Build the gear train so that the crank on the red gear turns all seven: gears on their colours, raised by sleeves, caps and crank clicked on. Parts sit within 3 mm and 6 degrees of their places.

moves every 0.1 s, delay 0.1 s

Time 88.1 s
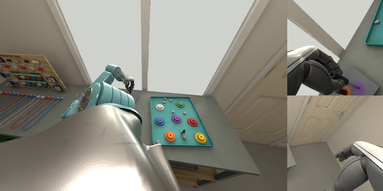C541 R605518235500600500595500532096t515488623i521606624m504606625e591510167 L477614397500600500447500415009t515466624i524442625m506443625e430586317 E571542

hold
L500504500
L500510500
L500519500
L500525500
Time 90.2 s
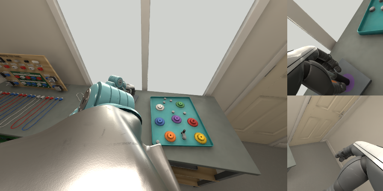C541 R605518235500600500595500532096t515488623i521606624m504606625e591510167 L476631397500600500447500415025t515473624i524434625m507434625e433591313 E571542

L508468496t501501500i500498500m500498500
L523472489t501507500i500492500m500492500
L539481481t500512500i500488500m500488500
L551492475499500500500
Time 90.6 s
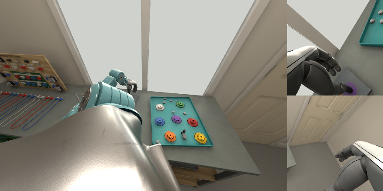C541 R605518235500600500595500532096t515488623i521606624m504606625e591510167 L483619393500600500447500415033t515477624i524429625m507429625e431589315 E571542

L556500472
L558504471
L559505471
L559505471
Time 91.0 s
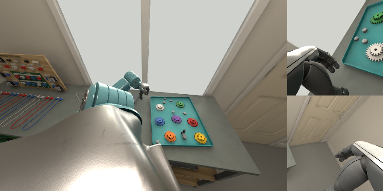C541 R605518235500600500595500532096t515488623i521606624m504606625e591510167 L507619382499600500447499415049t515485624i524421625m507421625e438593319 E571542

L559505471
L559505471500499499500
L558505471
L558505471
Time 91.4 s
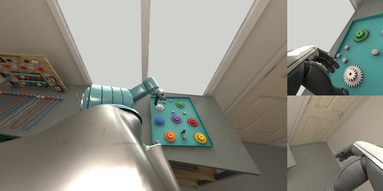C541 R605518235500600500595500532096t515488623i521606624m504606625e591510167 L532621369500600500448500415049t515485624i524421625m507421625e451597326 E571542

L558505471
L559505470
L559506470
L559506470
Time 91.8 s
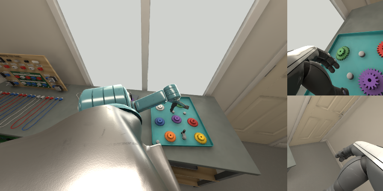C541 R605518235500600500595500532096t515488623i521606624m504606625e591510167 L556624357500600500448500415049t515485624i524421625m507421625e473602330 E571542

L558505470
L554508473
L548513476
L532516484
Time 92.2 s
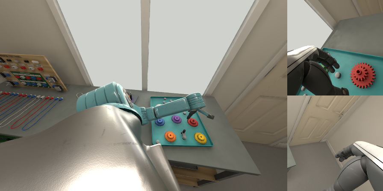C541 R605518235500600500595500532096t515488623i521606624m504606625e591510167 L582628345499600500448499415049t515485624i524421625m507421625e501605323 E571542

L515516492
L504511498
hold
L500501500
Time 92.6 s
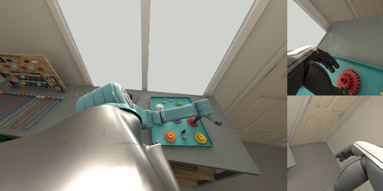C541 R605518235500600500595500532096t515488623i521606624m504606625e591510167 L586632342500600500448500415049t515485624i524421625m507421625e503606321 E571542

hold
hold
L500504500
L500510500
L500514500
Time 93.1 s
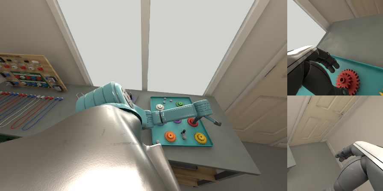C541 R605518235500600500595500532096t515488623i521606624m504606625e591510167 L586633342500600500448500415049t515485624i524421625m507421625e503606321 E571542

L500515500
L499511500
hold
hold
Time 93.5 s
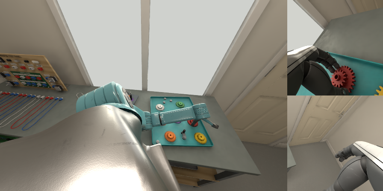C541 R605518235500600500595500532096t515488623i521606624m504606625e591510167 L586638342500600500448500415049t515485624i524421625m507421625e502607320 E571542

Lt500498500i500501500m500501500
Lt500492500i500507500m500507500
Lt500487500i500512500m500512500
Lt500488500i500512500m500512500
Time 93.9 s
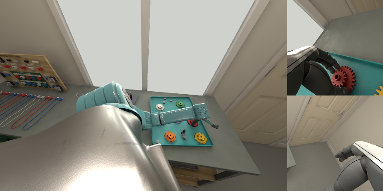C541 R605518235500600500595500532096t515488623i521606624m504606625e591510167 L586638342500600500448500415041t515481624i524425625m507425625e502607320 E571542

Lt501499500i499499500m500499500
Lt501494498i499500499m500499499
Lt502487497i499503499m499501498
Lt501487497i499506499m499505498
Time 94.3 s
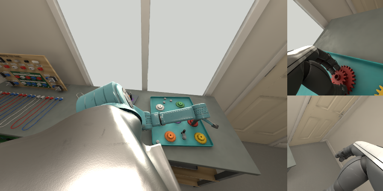C541 R605518235500600500595500532096t515488623i521606624m504606625e591510167 L586638342500600500448500415033t515476624i524427625m507429625e502607320 E571542

Lt501486497i499510498m500508498
Lm500508498
hold
hold
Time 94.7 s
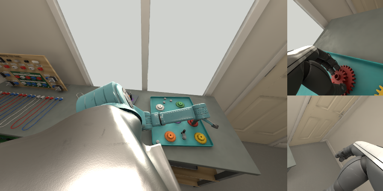C541 R605518235500600500595500532096t515488623i521606624m504606625e591510167 L586638342500600500448500415031t515476624i524428625m506430625e502607320 E571542

L500493500
L498484501t500491498i499506499m500504499
L490470505500499500500
L480462509500498500500e493494515
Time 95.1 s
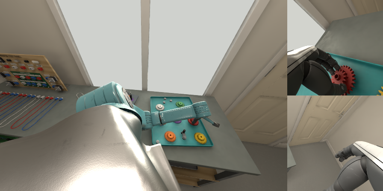C541 R605518235500600500595500532096t515488623i521606624m504606625e591510167 L585634343500600500448500415032t515476624i524429625m506430625e502606320 E571542

L465463515500498500500t500490498i499507499
L453470521500497500500t500488498m500505499
L445478524500496501500t500486497i499508499
L442486525500495501500m500506498
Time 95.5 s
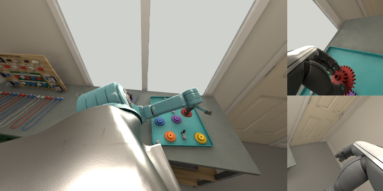C541 R605518235500600500595500532096t515488623i521606624m504606625e591510167 L570619350501600500451500413032t515476624i524429625m506430625e494604327 E571542

L441492526499495501500i499509498
L440495526500495501500
L440497526500495501500
L440497526500494500500
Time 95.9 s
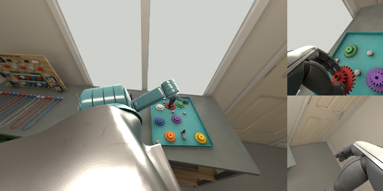C541 R605518235500600500595500532096t515488623i521606624m504606625e591510167 L545616360500600500457500410031t514476624i524429625m506431625e473602330 E571542

L440497527500494500500
L441497527500494501500
L441497526500494501500
L441497526501494501500
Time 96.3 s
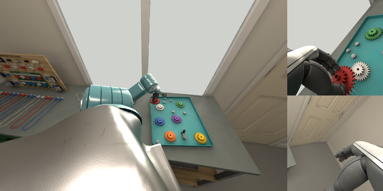C541 R605518235500600500595500532096t515488623i521606624m504606625e591510167 L516614373500600499466499406031t514476624i524429625m506431625e449599322 E571542

L440497526501494501500
L440497526500494501500
L441496526500494500500
L441497526501494500500
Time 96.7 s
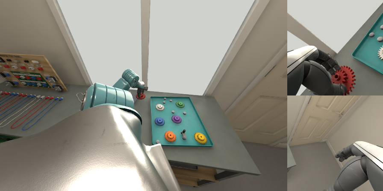C541 R605518235500600500595500532096t515488623i521606624m504606625e591510167 L491613384500600499474499404031t514476624i524429625m506431625e439596314 E571542

L440497526501494501500
L440497526500494501500t502485497i499508498m500505499
L441496527500494500500
L441497526500495500500
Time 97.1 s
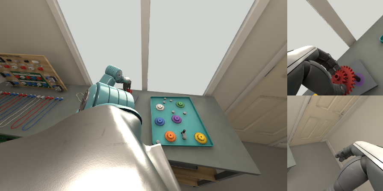C541 R605518235500600500595500532096t515488623i521606624m504606625e591510167 L469612393500600499481499402031t514476624i524429625m506430625e434594311 E571542

L441497526501495501500
L441497526501495501500
L441498526500495501500
L442502526500495501500
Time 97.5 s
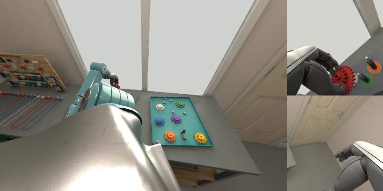C541 R605518235500600500595500532096t515488623i521606624m504606625e591510167 L444610405500600499488500401031t515476624i524429625m506430625e430588314 E571542

L443509525501495501500
L446517524501495500500
L457529519
L470536514500498501500
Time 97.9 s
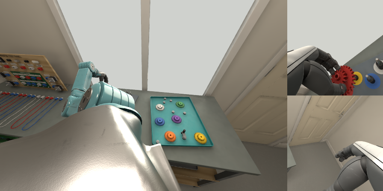C541 R605518235500600500595500532096t515488623i521606624m504606625e591510167 L420615415501600500495500400031t515476624i524429625m506430625e429581321 E571542

L484532507
L495523503
L500512500t501489497i499508498
Lt501491498i499506499m500504499
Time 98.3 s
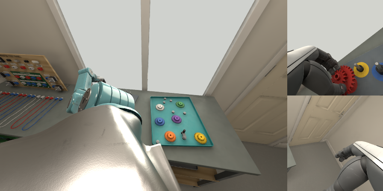C541 R605518235500600500595500532096t515488623i521606624m504606625e591510167 L414627417500600499496500400031t515476624i524429625m506430625e432581325 E571542

hold
Lm500503499
L500501500
L500503501
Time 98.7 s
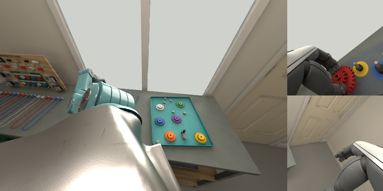C541 R605518235500600500595500532096t515488623i521606624m504606625e591510167 L414627417500600500496500400032t515476624i524429625m506430625e432581325 E571542

L500505501501499500500
L500505501
L499506500
L500505500
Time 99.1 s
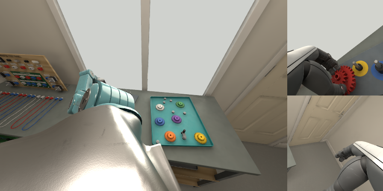C541 R605518235500600500595500532096t515488623i521606624m504606625e591510167 L414629418500600500497500400032t515476624i524429625m506430625e432582325 E571542

L500505500
L500507500t501488497i499507498
L500506500
L500505500
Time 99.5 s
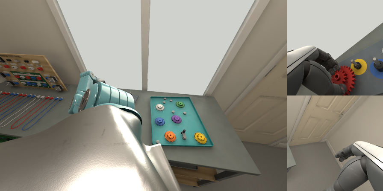C541 R605518235500600500595500532096t515488623i521606624m504606625e591510167 L414632417500600500497500400032t515476624i524429625m506430625e433582325 E571542

L500505500
L501505500
L501506500
L500506500
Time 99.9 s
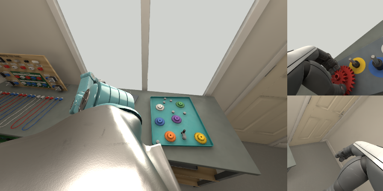C541 R605518235500600500595500532096t515488623i521606624m504606625e591510167 L414634417500600500497500400032t514476624i524429625m506430625e433583325 E571542

L500505501
L500504501
L500502500
hold
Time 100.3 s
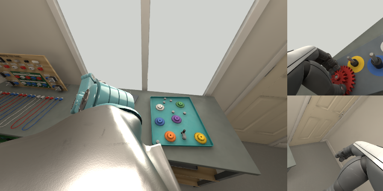C541 R605518235500600500595500532096t515488623i521606624m504606625e591510167 L414636418500600500497500400032t514476624i524429625m506430625e434583326 E571542

Lt502487497i499507499m500504499
hold
L500500500t501494499i499503500m500502500
Lt499500500i500501500m500501500
L500499500t500501500i500499500m500499500
Lt500502500m500498500
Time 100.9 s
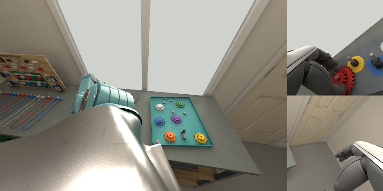C541 R605518235500600500595500532096t515488623i521606624m504606625e591510167 L414636417500600500497500400034t514478624i524428625m506430625e434583326 E571542

L500499500t500502500i500498500m500497500
Lt500503500i500497500m500496500
Lt501505500i500494500m500494500
Li500496500
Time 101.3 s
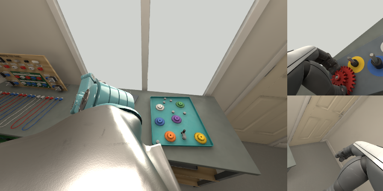C541 R605518235500600500595500532096t515488623i521606624m504606625e591510167 L414635417500600500497500400039t514480624i524426625m506426625e434583326 E571542

hold
hold
L500496500
L500489500
L505477497500501500500
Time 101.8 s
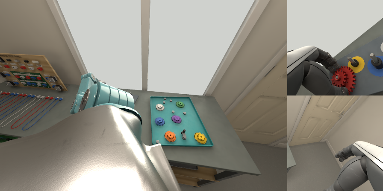C541 R605518235500600500595500532096t515488623i521606624m504606625e591510167 L414635418500600500497500400046t515484624i524422625m506422625e434583326 E571542

L513466492500502500500
L526464484500503500500t500502500i500499500m500499500
L540470476499505500500
L549480471499506500500
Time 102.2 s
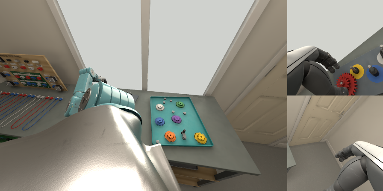C541 R605518235500600500595500532096t515488623i521606624m504606625e591510167 L420623414500600501494501400047t515484624i524422625m506422625e430584320 E571542

L553489469500506500500
L555497468500506499500
L556501467499507499500
L556503467499508499500
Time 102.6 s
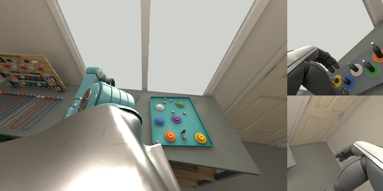C541 R605518235500600500595500532096t515488623i521606624m504606625e591510167 L441617401499600501486501401049t515485624i524422625m506421625e430590309 E571542

L556503467499508499500
L556503468499508499500
L556504468499508499500
L555504468499508500500
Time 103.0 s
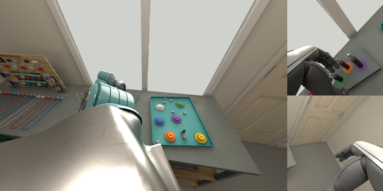C541 R605518235500600500595500532096t515488623i521606624m504606625e591510167 L464618388499600500475500403049t515485624i524422625m506421625e433596302 E571542

L555503468500508500500
L555503468500508499500
L555503467499508499500
L555503468499508500500
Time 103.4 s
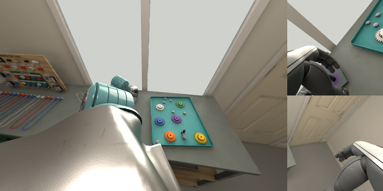C541 R605518235500600500595500532096t515488623i521606624m504606625e591510167 L488619374499600501464500407049t515485624i524422625m506421625e438601300 E571542

L555503468500508500500
L555503468500508499500
L555502468499508499500
L555502468499508500500
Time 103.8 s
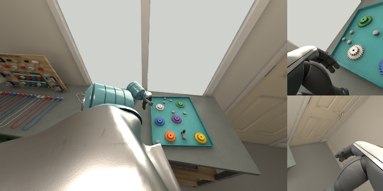C541 R605518235500600500595500532096t515488623i521606624m504606625e591510167 L514620358500600501453500412049t515485624i524422625m506421625e450607304 E571542

L555503468499508500500
L555503467500508499500
L555503467500508499500
L555503467499507500500
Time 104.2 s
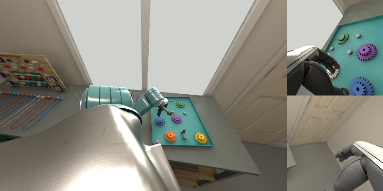C541 R605518235500600500595500532096t515488623i521606624m504606625e591510167 L534621347499600500444500417049t515485624i524422625m506421625e462611307 E571542

L555503468499507500500
L555503468499507500500
L554503467500508499500
L554504467500507499500
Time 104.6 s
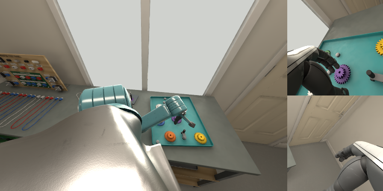C541 R605518235500600500595500532096t515488623i521606624m504606625e591510167 L560623331499600500435499424049t515485624i524422625m506421625e486614307 E571542

L554505467500506499500e542495501
L549512471499506500500e534493503
L541521477500505500500e523493504
L527524483499503499500e511496504
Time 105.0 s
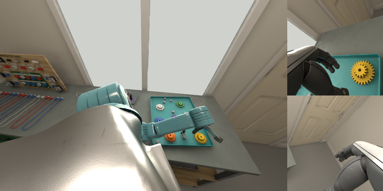C541 R605518235500600500595500532096t515488623i521606624m504606625e591510167 L580626320499600500429499429049t515485624i524422625m506421625e499612307 E571542

L512521492e500499504
L503514498499501499500e496501501
L500507500
hold
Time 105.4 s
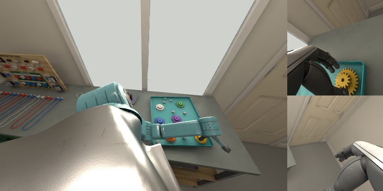C541 R605518235500600500595500532096t515488623i521606624m504606625e591510167 L587634315499600500427499432049t515485624i524422625m506421625e502612308 E571542

hold
hold
L500503501
L500506501501499500500
L500509500
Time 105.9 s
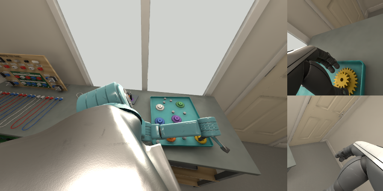C541 R605518235500600500595500532096t515488623i521606624m504606625e591510167 L587635315500600500427500432049t515485624i524422625m506421625e501612308 E571542

L500510499
hold
L500502500
hold
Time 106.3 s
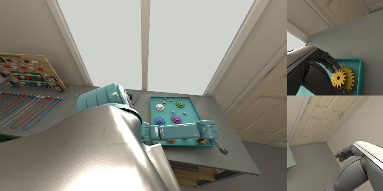C541 R605518235500600500595500532096t515488623i521606624m504606625e591510167 L587638315499600501427500431049t515485624i524422625m506421625e500612307 E571542

Lt500494500i500506500m500506500
Lt500488500i500511500m500511500
Lt500488500i500512500m500512500
Lt500491500i500506500m500505500
Lt500499499i499501499m500502499
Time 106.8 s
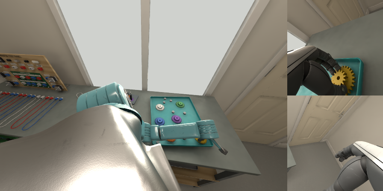C541 R605518235500600500595500532096t515488623i521606624m504606625e591510167 L587638315500600501427500431034t515478625i524430626m506429626e500612307 E571542

Lt501492498i499503499m500504498
Lt502486496i499506498m500507497
Lt502484496i499507498m500508497
Lt501484497i499508499
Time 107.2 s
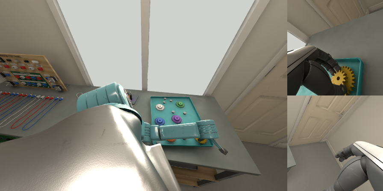C541 R605518235500600500595500532096t515488623i521606624m504606625e591510167 L587638315500600501427500431032t515478624i524431625m506430625e500612307 E571542

Lt501485497m500508498
hold
Li498507498
hold
